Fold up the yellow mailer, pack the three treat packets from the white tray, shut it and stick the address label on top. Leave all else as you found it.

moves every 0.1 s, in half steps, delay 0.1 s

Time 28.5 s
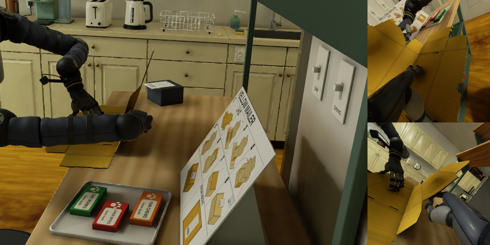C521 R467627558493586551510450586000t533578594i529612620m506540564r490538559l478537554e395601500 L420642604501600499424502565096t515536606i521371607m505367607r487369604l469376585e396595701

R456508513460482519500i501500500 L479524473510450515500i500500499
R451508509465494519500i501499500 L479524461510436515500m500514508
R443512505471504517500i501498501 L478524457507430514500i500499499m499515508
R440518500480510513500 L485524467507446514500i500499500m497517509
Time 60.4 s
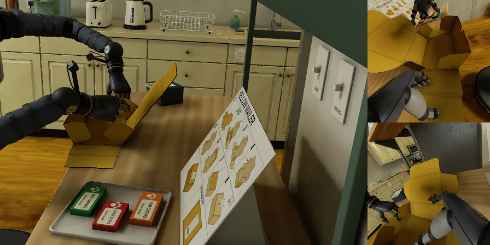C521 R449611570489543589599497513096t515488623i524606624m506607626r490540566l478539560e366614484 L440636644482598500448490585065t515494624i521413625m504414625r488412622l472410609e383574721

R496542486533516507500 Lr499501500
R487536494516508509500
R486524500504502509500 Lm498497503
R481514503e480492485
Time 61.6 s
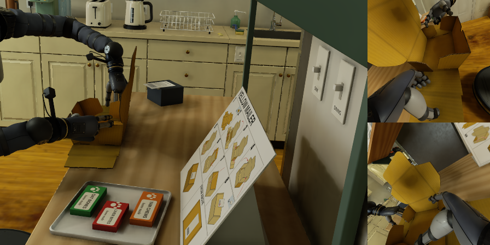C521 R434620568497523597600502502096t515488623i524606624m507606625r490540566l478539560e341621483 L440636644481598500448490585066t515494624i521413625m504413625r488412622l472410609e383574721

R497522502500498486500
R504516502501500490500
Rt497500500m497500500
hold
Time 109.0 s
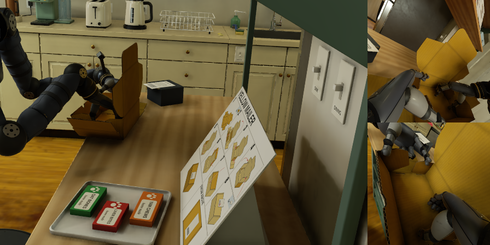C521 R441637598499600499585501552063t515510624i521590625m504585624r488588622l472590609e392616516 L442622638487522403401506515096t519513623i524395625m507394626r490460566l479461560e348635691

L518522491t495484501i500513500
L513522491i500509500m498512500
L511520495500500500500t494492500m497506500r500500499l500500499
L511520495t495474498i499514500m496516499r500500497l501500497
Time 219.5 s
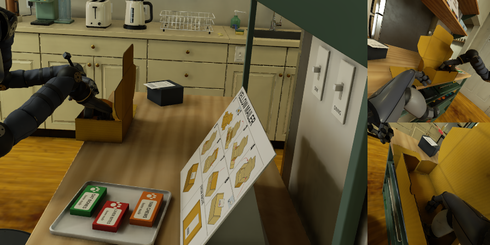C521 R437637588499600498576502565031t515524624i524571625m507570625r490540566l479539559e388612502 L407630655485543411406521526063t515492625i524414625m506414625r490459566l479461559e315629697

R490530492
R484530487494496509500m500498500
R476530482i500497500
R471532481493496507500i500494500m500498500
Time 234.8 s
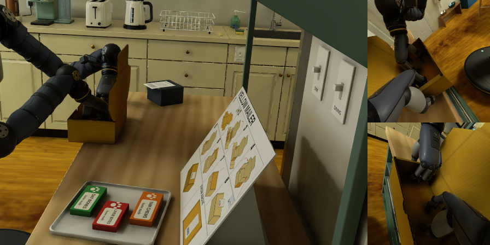C521 R435637592499600499578502563030t515524624i524569625m506570625r490540566l479539559e389613506 L435634627501600506504494600008t516465623i522443624m504443623r488442620l473441609e384619691

Rm500500501 L505490504498500501500t500505500i500495500m500494500r500494500l500492500
L506472501496500501500t500509501i500489500m500488501r500491501l500491500
L506454501496500501500i499488501m500490502r499492501l499491500
L506446501496500501500t499505501i499493501m500495502l499494500
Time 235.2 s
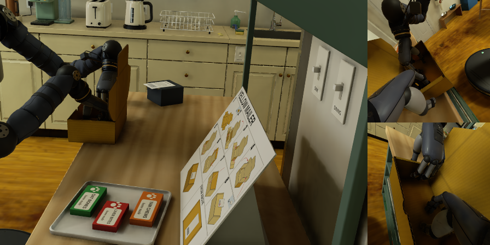C521 R435637592498600499578502563030t515524624i524569625m506569625r490540566l479539559e389613506 L435628627501600504504496600026t516473624i522433625m504432624r488433621l473432609e386617692

L505446504496500501500m500499501r500497501e520476508
Ri502518502 L507454514496500501500t499501500e516468520
L510466522497500502500t500501500r500499500e508472523
L513486523
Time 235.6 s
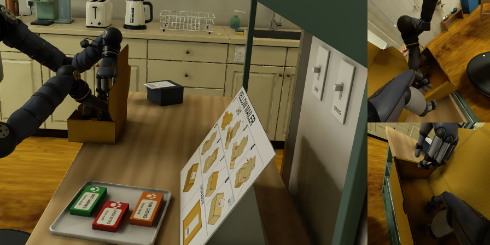C521 R435637592498600499578502563030t515524624i524569625m506570625r490540566l479539559e389613506 L435618629501600501504499600029t515475624i521431625m504431625r488430622l472429609e388612694

L512504518
L511524512
L508536504
L506528501
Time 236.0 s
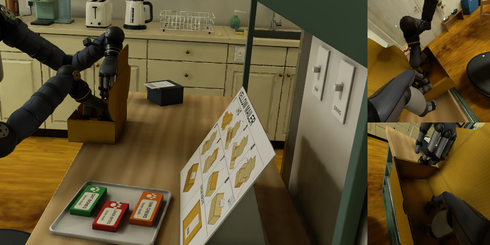C521 R435637592498600499578502563030t515524624i524569625m506570625r490540566l479539559e389613506 L437618632500600500504500600029t515476624i521431625m504432625r488430621l472429609e388611696

Ri502518502 L505524504m500498501
L506512506m500497502
Rm500499501 L503498505501498502500m500496502
Rm500499501 L493474504494490502500
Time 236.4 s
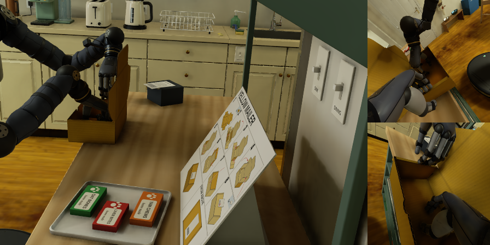C521 R435637592499600499578502563031t515524624i524569625m506570625r490540566l479539559e389613506 L437619632500600499503501600029t515476624i521431625m504432625r488430621l472429609e387611697

L483452504488484501500
L488466503491488501500m500501500
hold
L507502500
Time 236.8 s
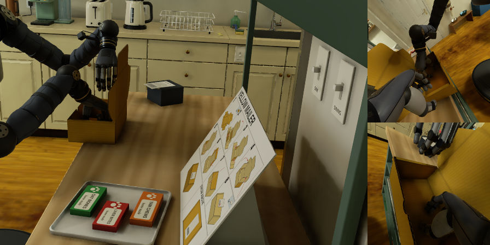C521 R435637592499600499578502563030t515524624i524569626m506570626r490540566l479539559e389613506 L433611633501600493495507600031t515476624i521431625m504430626r488430621l472429609e386611699

Rm500499501
Ri502519501
hold
L507504503
L509506503
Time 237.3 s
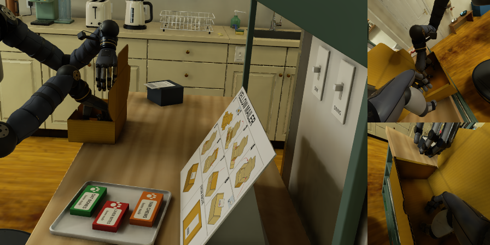C521 R435637592498600499578502563030t515524624i524569625m506569625r490540566l479539559e389613506 L433611633500600493495507600030t515476624i521431625m504431626r488430621l472429609e386611699

hold
L506504501
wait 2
Lt500501501i500498501
Lt500509502i501489502m500494501r500505498l500501500
Lt500521502i501480502m500482502r501521485l503514496
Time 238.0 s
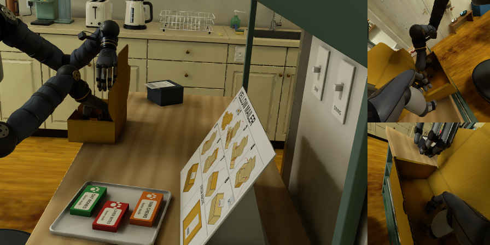C521 R435637592499600499578502563030t515524624i524569625m506569625r490540566l479539559e389613506 L434611633500600493495507600031t515476624i521430626m504431626r488430621l472429609e386611699

Lt500530499i502471499m501471501r502528468l506527482
Lt500528497i502474497m502470499r502523454l507531460
Lr501508463l503518459
Lm501491498r501501478l501505473
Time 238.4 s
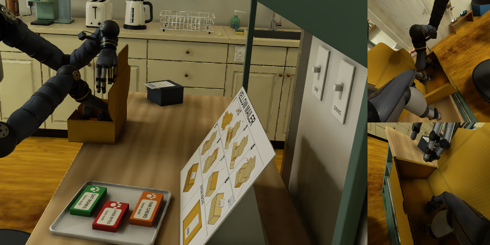C521 R435637592499600499578502563030t515524624i524569625m506569625r490540566l479539559e389613506 L434611633500600493495507600088t515505625i523400626m505403627r489459589l478457590e386611699

Ll500499488
Lr500500498
L504492502494496499500t500488502i500508501m500508500r500500498
L501470504488488496500t500484502i500512501m500512500r500500499l500500499
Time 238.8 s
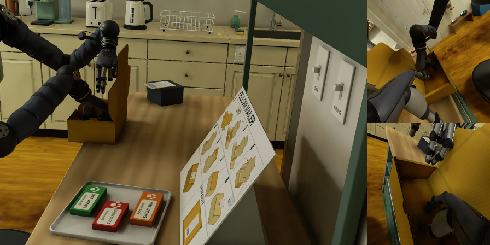C521 R435637592499600499578502563030t515524624i524569625m506569625r490540566l479539559e389613506 L434611633500600493495507600096t515512623i524396625m506394625r490460567l479461561e385611700

Ri503518502 L499456506481482493500t500485501i500510500m500512500
L499452506480480492500t500490500m500511500
L501452504481480493500t500491500i500505499m500512500
Rm500500501 L499454503479480494500t500488500i500510500m500512500
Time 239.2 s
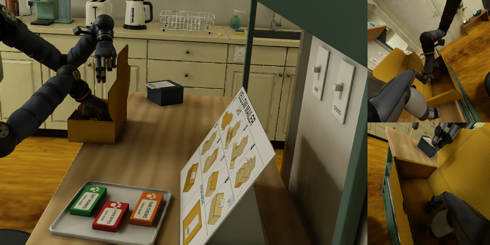C521 R435637592499600499578502563030t515524624i524569625m506569625r490540566l479539559e389613506 L432601634508598480482521596070t515494625i523409626m506410626r490460566l479461560e381611703

Ri502518502 L501454502481480493500t500489500i500510500m500512500
L503452501484482494500t500491500i500510500m500512500
L506448498487482494500t500491500i500511500m500511500e508496497
L508446494492484496500t500496500i500511500m500505500e521488496
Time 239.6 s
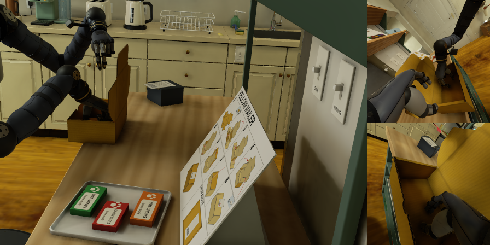C521 R435637592498600499578502563030t515524624i524569626m506570626r490540566l479539559e389613506 L432589633517594469470535589044t515482625i523421626m506425626r490460566l479461560e380611704

L513444491494484494500t500496500i500506500m500504500e530478494
L519440489494484494500t500498499i500502499m500502499e535476491
L520444487492484496500t501490498i500504499m500506499r500500498l500499498e535472488
L523450484494484494500t500499500i500502500m500501500r499500500l500500499
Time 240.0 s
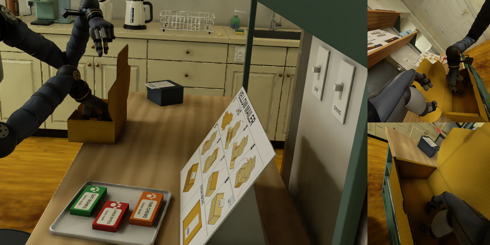C521 R435637592498600499578502563030t515524624i524569626m506570626r490540566l479539559e389613506 L434576631525591467461541583032t515477624i523429625m506431625r490460566l479461560e387606702

L526458485494484494500r499500500
L526468485494484494500r500500501
L527480487495486496500l501500501
L530490487497490495500
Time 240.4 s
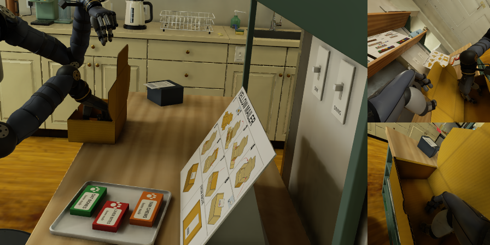C521 R435637592498600499578502563030t515524624i524569626m506569626r490540566l479539559e389613506 L438567628532589467454545576029t515475625i523431626m506431625r490460566l478461559e392602700

Rm500499500 L534496489498494497500
L538498489498496497500
L540500488499496498500
L542500487499494498500
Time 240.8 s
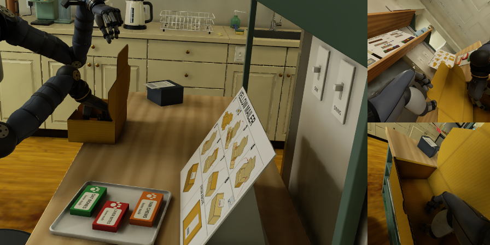C521 R435637592498600499578502563030t515524624i524569626m506569626r490540566l479539559e389613506 L444565625536587467451548573030t515476625i523431626m506431625r490460566l479461560e395601697

Ri502517501 L546502486499494496500
L548502485499496496500
L539502490
hold
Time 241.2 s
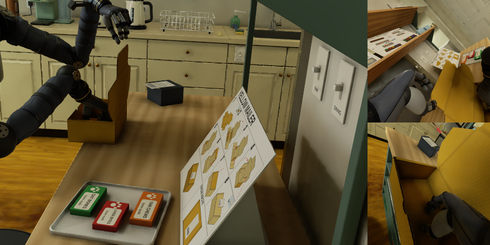C521 R435637592498600499578502563030t515524624i524569625m506569625r490540566l479539559e389613506 L453564622540586468450550571030t515476625i523431626m506431625r490460566l479461560e399600693

L507504500
hold
hold
L507520500500498500500
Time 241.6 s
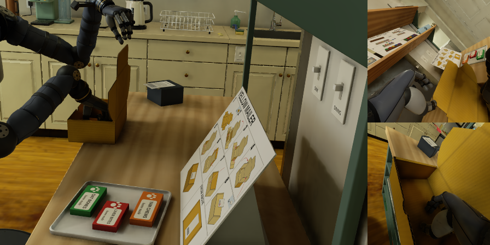C521 R435637592498600499578502563030t515524624i524569625m506569625r490540566l479539559e389613506 L454564621540586468450550571030t515476625i523431626m506431625r490460566l479461560e399600693

Rm500500501 L506534501
L492528503
Ri502517502 L478514503
L469510501
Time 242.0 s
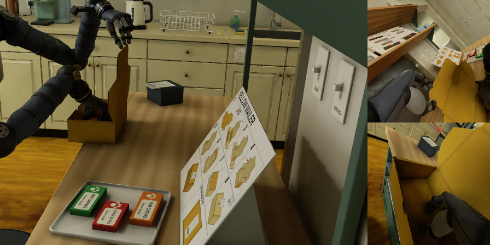C521 R435637592498600499578502563030t515524624i524569625m506569625r490540566l479539559e389613506 L452569621541586468450550570030t515476625i523431626m506431625r490460566l479461560e396603694

L468514502e483516507
L465522502502498499500m501500500
L464530500503498498500
L467540501
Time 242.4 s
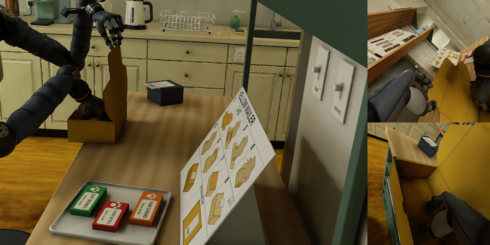C521 R435637592498600499578502563031t515524624i524570625m506569625r490540566l479539559e389613506 L444570622542585469450551570030t515476625i523431626m506430625r490460566l479461560e392606696

L472550502
L484556501501500504500i500498500
L496564501498498508500i500497500m500506499
L510570501494498513500
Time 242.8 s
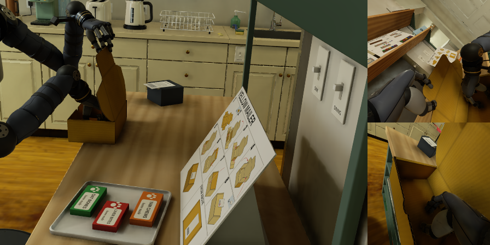C521 R435637592498600499578502563031t515524624i524570625m506570625r490540566l479539559e389613506 L437578622543585469450551570032t515476625i524433625m506425626r490460566l479461560e384612699

L520572501493500514500m501510498
Ri502516502 L532570500493498514500i500497500m501511497e463536488
L542572501494496516500i499497500m501512497e474532483
Ri502515502 L559580499498494516500m501514497
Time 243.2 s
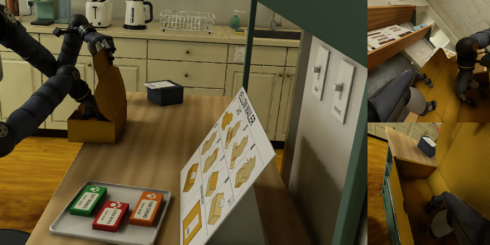C521 R435637591499600499578502562032t515524624i524572626m506570626r490540566l479539559e389613506 L438590622538585463446553566034t515476625i526432625m506423626r490460566l479461560e374620698

Ri502513502 L564576498502494513500m501517497
Ri503512502m500499500 L524548501i497494501m501521497
Ri503512501 L475504502i497493501m501523496
Ri503513501 L463464513500502507500i497492501m501524494
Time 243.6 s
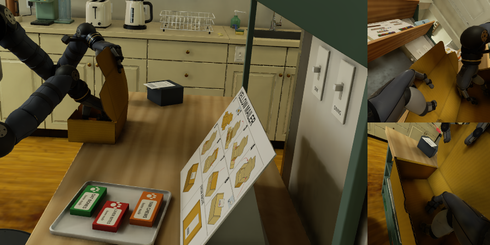C521 R435637592498600499578502562030t515524624i524569626m506569626r490540566l479539559e389613506 L442595622536585462444552564033t515476625i526435625m505421627r490460566l479461560e373622698

L473434528497510502500i496490501m501526493
Rm500501500 L485428553496520501500i496491501m501518493e512462533
Ri501516502 L497440579493526500500i496492500m501514493e496468537
Rm500502500 L509492600490534499500e468494528
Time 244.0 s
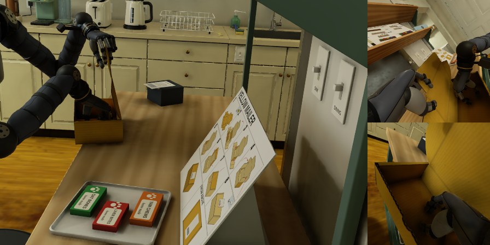C521 R435637592498600499578502563030t515524624i525569625m506568625r490540566l479539559e389613506 L436584629530585457450552570029t515476625i523428626m506436625r490460566l479461560e374615705

L522544608487542502500i499499500m500500499e460514512
Ri500514502 L543574594483548504500i501504500m500488505e489516491
L563578573482550502500i501505500m500486505e529504476
Ri500514502 L576570548484544501500m500489504e563490465
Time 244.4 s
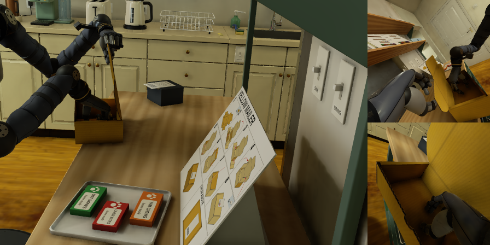C521 R435637592498600499578502563031t515524624i524570625m506570625r490540566l479539559e389613506 L439590648516581444470558575027t515476625i522426626m507442622r490460566l479461560e370617705

Rm500499500 L583558526486538500500i502502499
L588548509487530499500i502501500
L593538491488520501500
Ri500514502 L580528480493512500500
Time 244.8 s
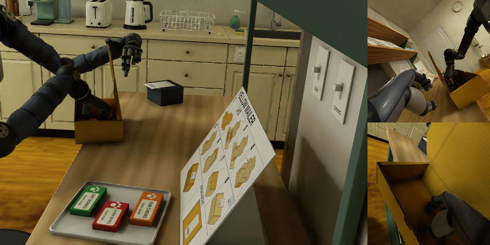C521 R435637592498600499578502563030t515524624i524569625m506569625r490540566l479539559e389613506 L457603655497572431494569572030t515476625i524430625m507431626r490460566l479461560e391610694

L545516484497504499500
L517508496
hold
hold
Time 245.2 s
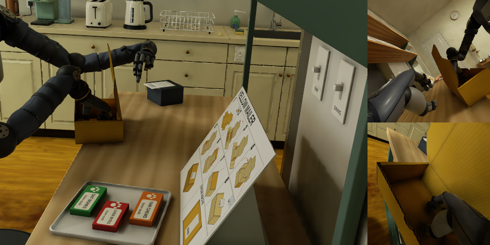C521 R435637592498600499578502563030t515524624i524570625m506569625r490540566l479539559e389613506 L464605652495570429497571570030t515476625i524430626m507431626r490460566l479461560e396606690

hold
hold
L506506498
hold
hold
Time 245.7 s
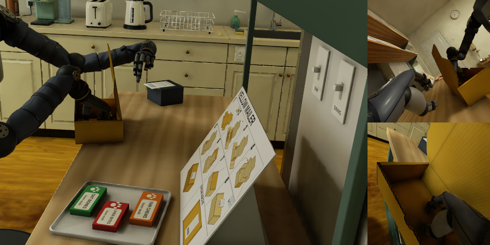C521 R435637592498600499578502563030t515524624i524569625m506569625r490540566l479539559e389613506 L464605652495570429497571570030t515476625i524430626m507431626r490460566l479461560e396607690

hold
R501512497495506503500 L498462516504490499500
R500492507498512497500 L489422534511480498500
R499484524504522485500 L483406533512476497500
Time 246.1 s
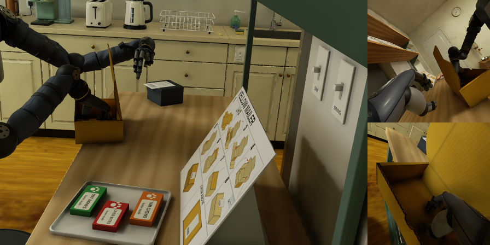C521 R435636593499600499580501560035t515524624i524580627m506569625r490540566l479539559e389614507 L464597655501573432492568573030t515476625i524430626m507431626r490460566l479461560e393606695

R497482543512530475500i500497500 L477406520512474497500
R503490555517536464500i500489498 L469404501512468497500
R510500565518542459500i500488498 L465404487514462496500
R513508573516544456500i500492498e479550587 L461408473516458494500
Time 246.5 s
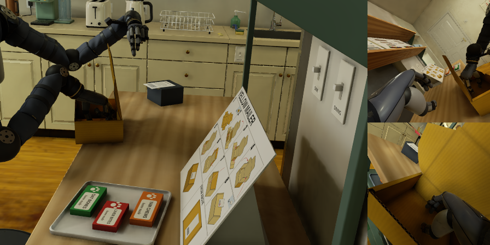C521 R437634605524597508590475535032t515524624i524573626m506569625r490540566l479539559e386623518 L458576657518580443475560576030t515476625i524430626m507431626r490460566l479461560e388604703

R515510569513542458500e480540588 L462414461514458496500
R524504539508528473500e491520559 L492440452511472498500
R536502507502512489500e504500521 L526464449506488498500
R547504490499506498500e512492504 L540480444504496499500
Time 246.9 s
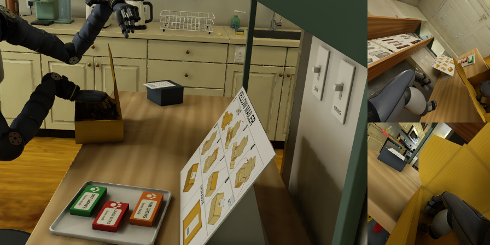C521 R441634614544589507588455514030t515525624i524570625m506569625r490540566l479539559e384628530 L455563650531584455461555574030t515476625i524430626m507431626r490460566l479461560e388599707

R547504488500506500500e513490501 L535486445507496500500
R544502490500506500500t499499500 L522488449507496500500
R540502492500504500500m500501500 L511490452506496498500
R542502491500504500500t499498501m500501501 L503496450503494498500
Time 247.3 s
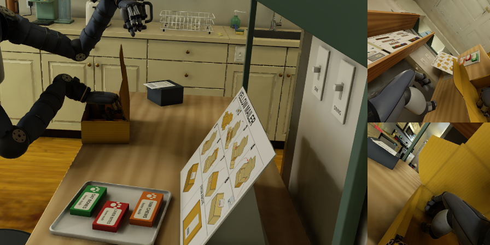C521 R453635612545589505589455510028t515526624i524570625m506568625r490540566l479539559e387625532 L462560637532586461458550576030t515476625i524430626m507431626r490460566l479461560e398593700

R539502486499502503500 L497500449503492498500
R512496468496484519500t499497501m500501501 L488502450502488496500
R482490445492464534500m500502500e516466420 L477506451501488497500
R467488436488454539500e517454407 L466512448501488497500
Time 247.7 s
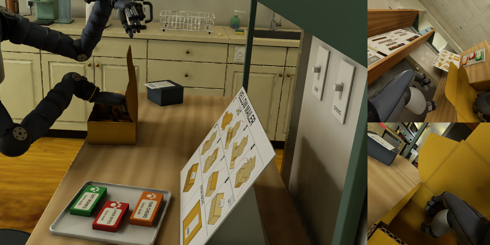C521 R455634605532595506592468522031t515524625i524570625m506570626r490540566l479539559e390621523 L460560626537586465453550573030t515476625i524430626m507431626r490460566l479461560e400593697

R462488436486452541500t500500499m500500499 L463512452501488497500
R464494442483452540500m500499500 L475508473
R471500450481452537500
R484508470487466528500
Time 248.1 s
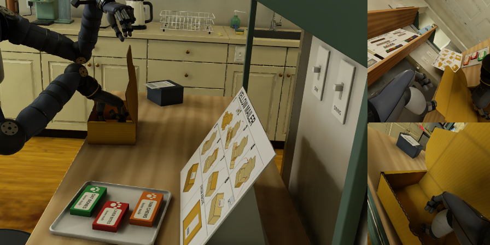C521 R447633592503600499583498556031t515524624i524570625m506569625r490540566l479539559e394610509 L455562620540586467450550571030t515476625i524430626m507431626r490460566l479461560e400595696

R494520487494480516500
R498536497
R499544498
R496534498
